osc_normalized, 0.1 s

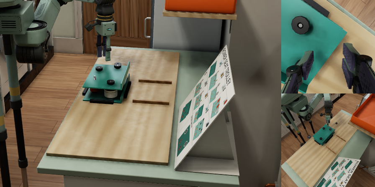R 514 57 121, 0 -1 -100, -44 90 -1, 46. Base. Camera 617 -1782 796, 2 91 -42, 100 -2 2

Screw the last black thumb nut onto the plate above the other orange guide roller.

[0.016, 0.040, -0.009, -0.008, 0.010, 0.192, 0.23, 0.000, 0.000, 0.000]
